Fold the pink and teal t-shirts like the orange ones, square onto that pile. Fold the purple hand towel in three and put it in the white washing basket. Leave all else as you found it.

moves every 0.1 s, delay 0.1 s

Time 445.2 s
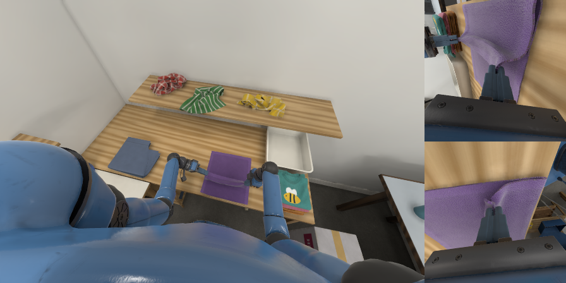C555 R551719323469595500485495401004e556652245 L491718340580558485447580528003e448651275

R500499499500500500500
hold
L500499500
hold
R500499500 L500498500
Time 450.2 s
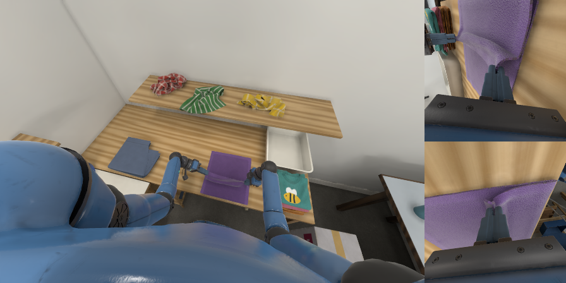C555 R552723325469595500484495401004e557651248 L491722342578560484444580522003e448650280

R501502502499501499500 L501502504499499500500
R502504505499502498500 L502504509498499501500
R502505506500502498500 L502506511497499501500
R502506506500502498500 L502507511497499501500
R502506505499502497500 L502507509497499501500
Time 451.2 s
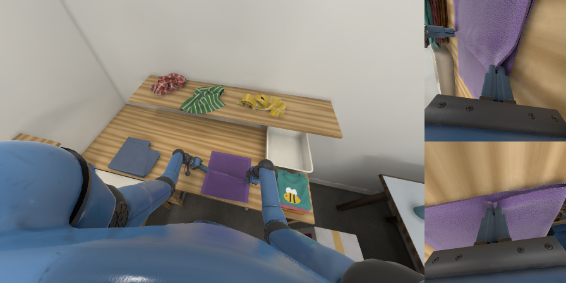C555 R554728329475597500479494402004e557650253 L493727348578560481442580514003e448645295

L500500500
hold
hold
R500500497
R500501494
R499501493
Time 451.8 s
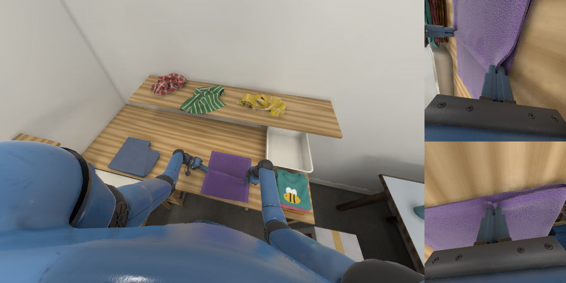C555 R554728329475597500479494402004e557650253 L493728348578560481441580514003e448644295

R499500494500500500510 L500500500500500500510
R500499497500500500505 L501499500500500500505
R500499500500500500511 L502497500500500500510
R500499502 L502497499
R500499502500500500509 L502498499500500500507
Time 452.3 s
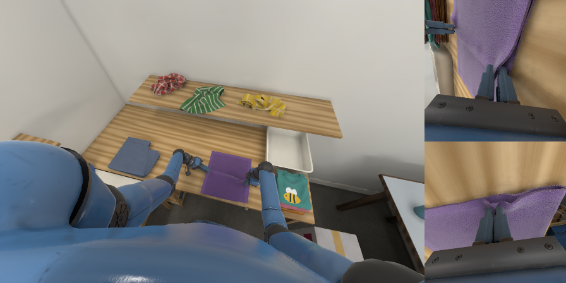C555 R553728327475597500479494402013e557651251 L493727349578560481441580514013e449645295

R501499502 L502497500
R501499502500500500511 L502497499499500500515
R500498502
R500498501500500500505
R500498501 L500499500
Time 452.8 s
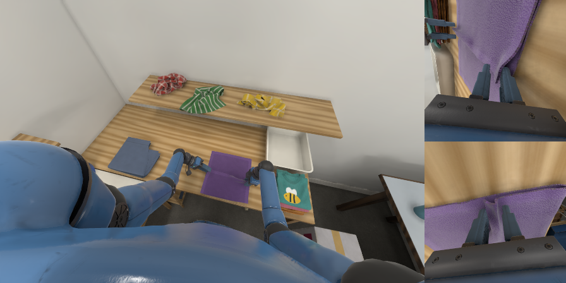C555 R554728328475597500479494402028e557650252 L494726348577560481441580513021e449645294

R501498501
R501492501 L494499501
R502486501 L488499502
R502484500 L486499504
R501485501500500499503 L486498505501499500504
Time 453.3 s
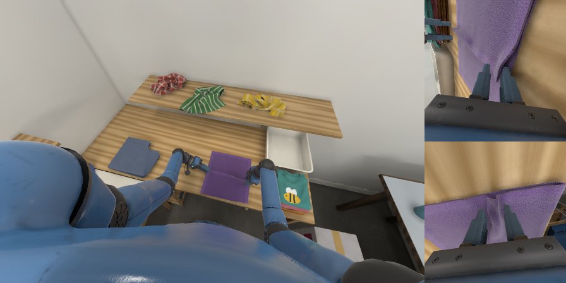C555 R554723329475597500479495402033e557651251 L491726349578560481441580513021e447645295

R502487505 L488493506502499501500
R503488508 L491488508503500503506
R504488510 L493486510504500503500
R504489511500500501503 L493486510504499503509
R503489511 L492486510503499503500
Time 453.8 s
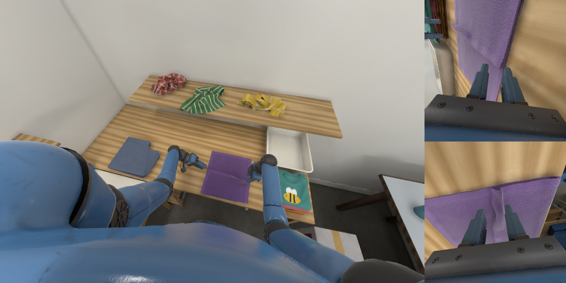C555 R556717332476597500479495402036e557650253 L486721353576563484439577517027e447646292

R503489510 L492487509503500503500
R502493506 L495492505
hold
hold
hold
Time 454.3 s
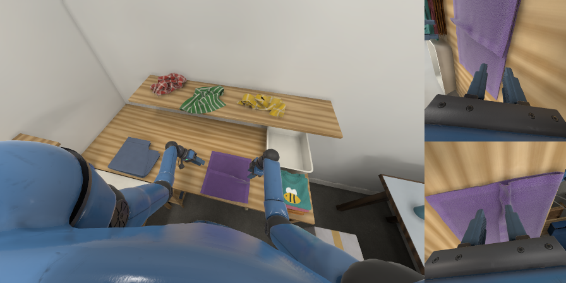C555 R557712336475597500479494402036e558649257 L483716356573567487436574519030e446647290

R499507496500501497500 L502499502504505501500
R499514494501501494500 L504499503508511503503
R499516494501501493500 L505500503509514504500
R499514494501502494500 L506500503508514504504
R499513496501502494500 L505499504508514504500
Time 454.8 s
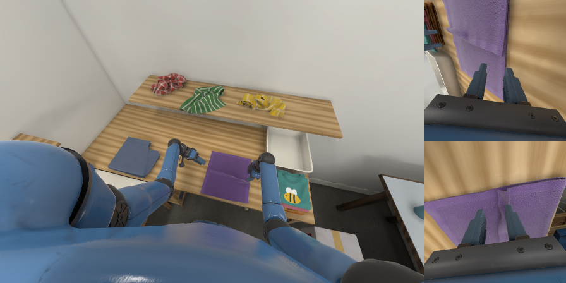C555 R557719333484599501476498403036e556650254 L485716358567572483438567540034e448645294

R500512498501502494500 L505499503508514503500
R500511499501501496500 L505500503509514503500
R499510499 L505500503509514504500
R500509500 L505500503508513504500
R501508501 L505500503508513503500
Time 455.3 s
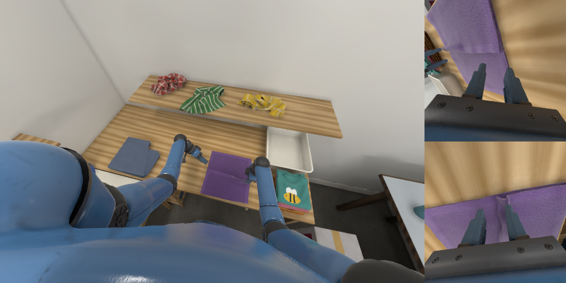C555 R556725333490599503475500403036e556650253 L488716360557580478448555566034e451644297

R501506502 L505499503509514503500
R501505503 L505499503509514504500
R501504504 L505499503508514504500
R501503505 L505500503508514503500
R501503506 L504500503509513503500
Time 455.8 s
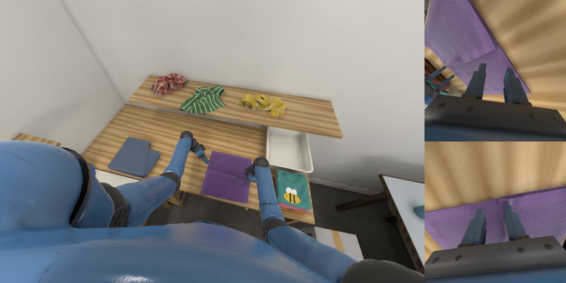C555 R557728335490599503475500403036e556649256 L490716362545586478466540585034e454643298

R501504505 L505500503509513504500
R502503505 L505500503508514504500
R502502506 L505499504508514503500
R501501506 L505499504509513503500
R501500505 L505500503509513504500
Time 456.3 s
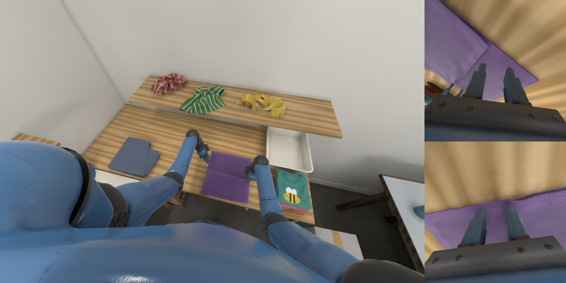C555 R558730338490599503475500403036e556648259 L493716363535592482485524596034e457643298

R501499505 L505500503508514504500
R502499505 L505499503508514503500
R502494506 L505499503509513503500
R502486507 L505500503509513504500
R502477509 L505500503508514504500
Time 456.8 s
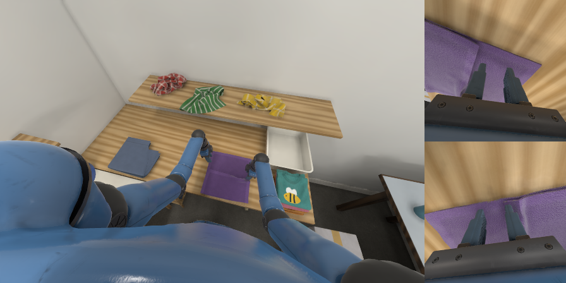C555 R559727341490599503475500403036e557647263 L496716365524597491513506599034e460644295

R502472509 L504500502508513503500
R501481506 L502500502505508502500
hold
hold
R500500500
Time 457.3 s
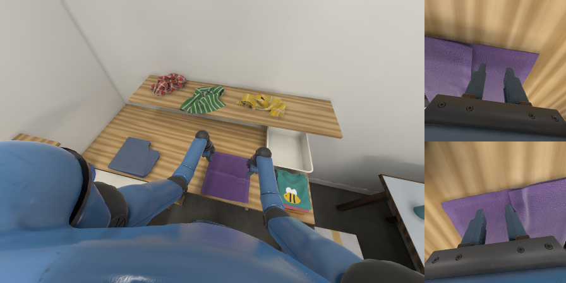C555 R559719344490599503475500403036e557646264 L497716366520598495525500597034e461644294

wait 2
L500499499
R500499500e500503500 Le499504498
Re500507499 Le499508498
Re500511499 L500499500e499512498
Re500514498 Le499515498
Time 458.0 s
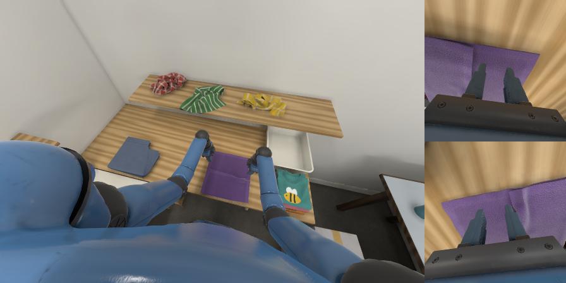C555 R559717344490599503475500403036e557647264 L497714366520598495525500597034e461645293

R500499499e500517499 Le499517498
Re500518499 Le499519498
Re500519500 Le500520499
Re500520501 Le500520499
Re500520501 Le500520500
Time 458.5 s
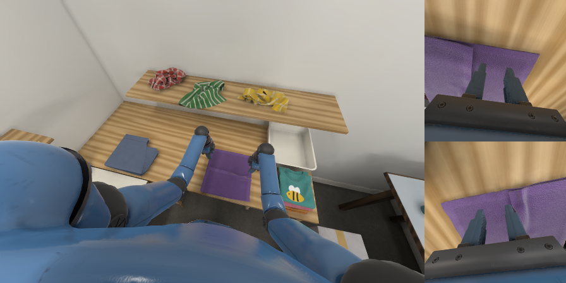C555 R559708344490599503475500403036e557647263 L497706366520598495525500597034e461645293

Re500519502 Le500520500
Re500518502 Le500518501
Re500516503 Le500516501
Re500513503 L500500500e500514501
R500500500e500511503 Le500511501
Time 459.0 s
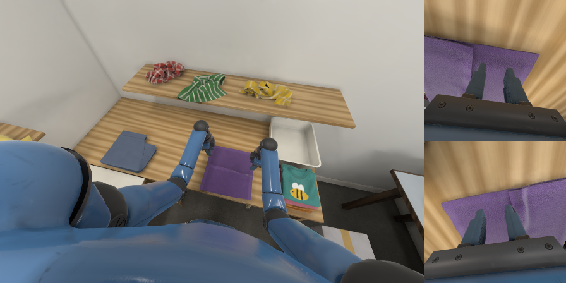C555 R559697344490599503475500403036e557647263 L497694366520598495525500597034e461645293

R500501500e500508502 Le500508501
Re500505502
hold
hold
R503503514499500498500 L504505510501500502500
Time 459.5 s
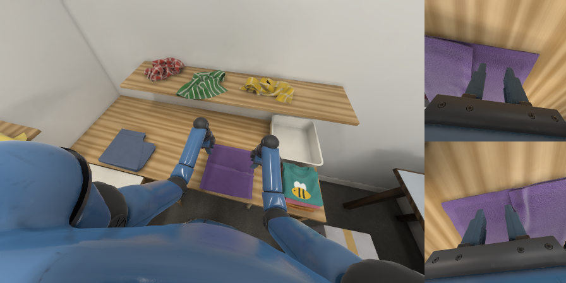C555 R559694344490599503475500403036e557647263 L497691366520598495525500597034e461644293

R506506529499500496500 L507510520501500504500
R506507534499500496500 L508512524501500506500
R506508531499500496500 L507512522501500506500
R506507527499500496500 L506510518502500505500
R505506522499500495497 L505509515502500505500
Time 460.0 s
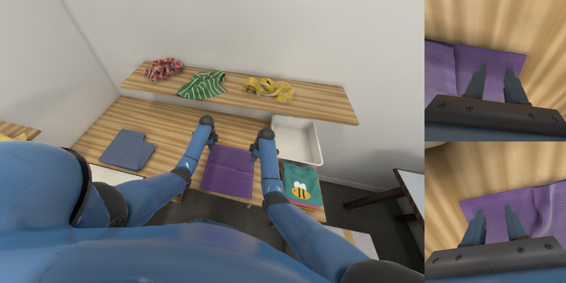C555 R562697357496600501475499403036e557640276 L500696375512599496525500597034e466639302

R504507517499500495500 L503510512502500506500
R503508514500500496500 L503510511502500505500
R503509511500500498500 L503510509501500503500
R502510509 L502510507
R502510506 L501510505
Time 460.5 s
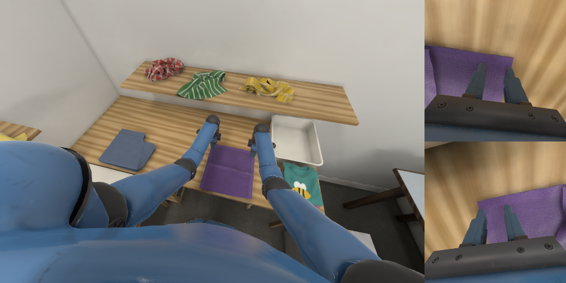C555 R564702367503600499475499403033e557631290 L502702383503600499525500597034e471632310

R501510504 L500509503
L500505501
hold
hold
R500500500
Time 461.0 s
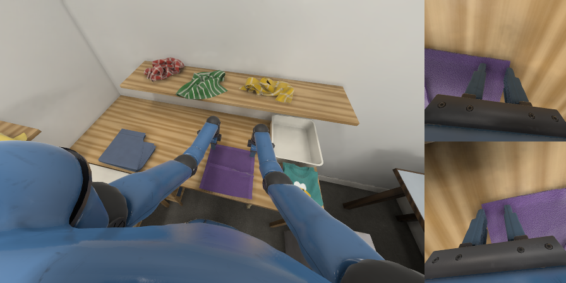C555 R565705369503600499475499403033e558629292 L503705384503600499525500597034e471631311

hold
R500500500 L500501500
R500503499 L500503499
R499505498 L500503498
R499504498
